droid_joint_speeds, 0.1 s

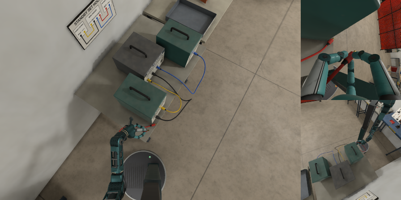R joints 87 8 93 -25 -63 131, -59 -429 993, -80 -12 -59, -42 82 40, 15, tips 0 -18 151, 11 6 150, -16 9 151. Torso joints 838. Base. Camera -133 -327 2102, 3 -29 -96, -100 0 -3

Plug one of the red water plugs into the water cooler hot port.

[-0.24, -0.12, 0.88, 0.30, -0.56, -0.61, 1.00, 0.000, 0.000, 0.000, 0.000, 0.000, 0.000, 0.000, 0.000, 0.000, 0.000, 0.000, 0.000, 0.00]
